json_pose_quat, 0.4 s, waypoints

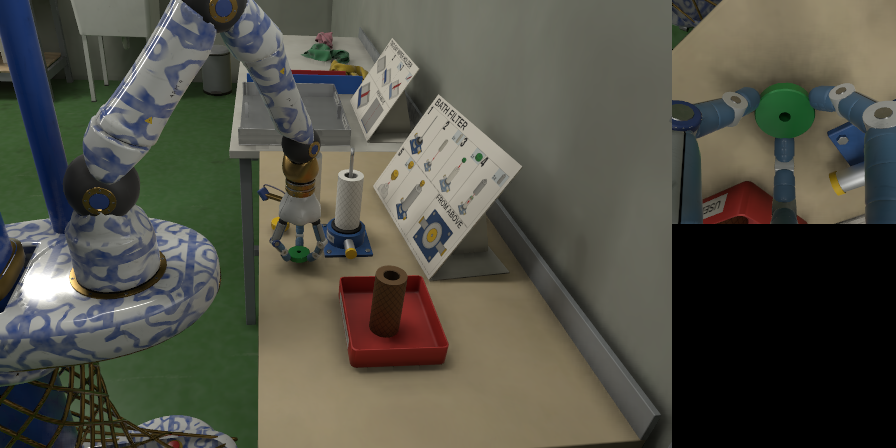R 396 130 31, 1 0 -100, 93 37 1, 43, tips 0 -29 146, 27 15 146, -24 14 146. Base. Camera 271 -787 691, 18 82 -54, 98 -18 6
{"arm": {"position": [0.396, 0.130, 0.031], "rotation": [0.003, 0.562, 0.827, 0.002], "gripper": 0.043, "thumb": [0.000, -0.029, 0.146], "index": [0.027, 0.015, 0.146], "middle": [-0.024, 0.014, 0.146]}, "base": [0.000, 0.000, 0.000]}

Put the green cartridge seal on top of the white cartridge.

{"arm": {"position": [0.424, 0.146, 0.180], "rotation": [0.003, 0.556, 0.831, -0.001], "gripper": 0.029, "thumb": [0.000, -0.022, 0.144], "index": [0.016, 0.010, 0.143], "middle": [-0.014, 0.009, 0.142]}}
